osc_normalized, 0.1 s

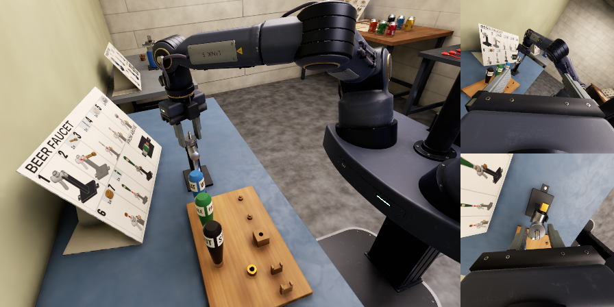R 561 -250 966, 0 0 -100, -91 -42 0, 42. L 321 233 1192, 32 -95 -7, -84 -31 44, 110. Base. Camera 610 324 1320, -21 -78 -59, -95 31 -7

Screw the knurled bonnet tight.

[0.001, 0.003, 0.003, 0.002, 0.000, 0.335, 0.23, 0.000, 0.000, 0.000, 0.000, 0.000, 0.000, -1.00, 0.000, 0.000, 0.000]
